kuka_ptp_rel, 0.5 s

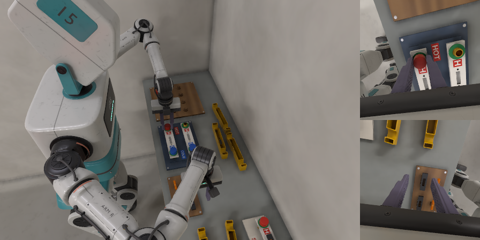R joints 89 50 -95 111 -93 85 -36, 427 -217 108, 0 0 -100, -99 -12 0, 53. L joints 99 50 -119 128 -100 69 -10, 335 199 54, 0 0 -100, 100 3 0, 30. Torso joints 385. Base. Camera 325 -643 991, 6 68 -73, 99 -10 -2

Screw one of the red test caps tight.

L: PTP_REL {A1 3.56, A2 -0.91, A3 -3.94, A4 0.36, A5 0.74, A6 -2.71, A7 -61.62}
L: GRIP(0.0)
